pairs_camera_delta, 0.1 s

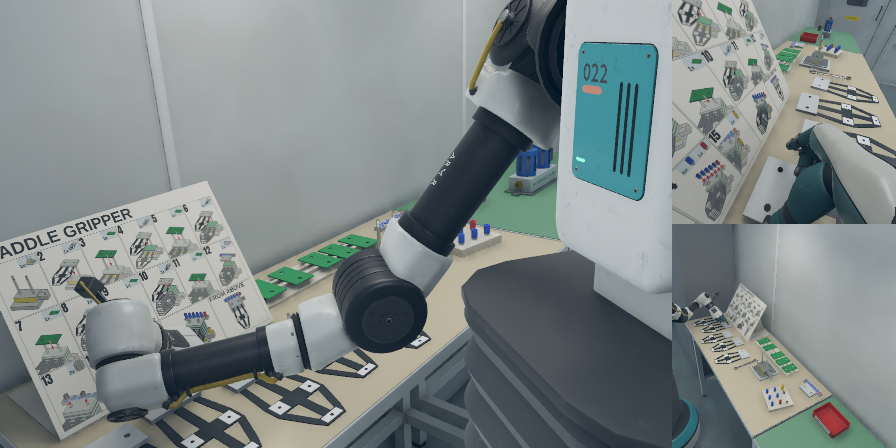R -259 233 895, -31 73 60, 65 -29 70, 70, tips 15 -12 123, 15 101 125, 6 44 74, -10 41 66, -22 39 60. Base. Camera 1394, -7 -94 -33

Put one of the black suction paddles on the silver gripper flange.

position x=+0 y=+3 z=+1 grip=+1 thumb thumb_x=+0 thumb_y=+0 thumb_z=+0 index index_x=+0 index_y=+4 index_z=-2 middle middle_x=+0 middle_y=+0 middle_z=+0 ring ring_x=+0 ring_y=-1 ring_z=+0 little little_x=+0 little_y=+0 little_z=+0 | base forward=+0 left=+0 turn_left=+0.0
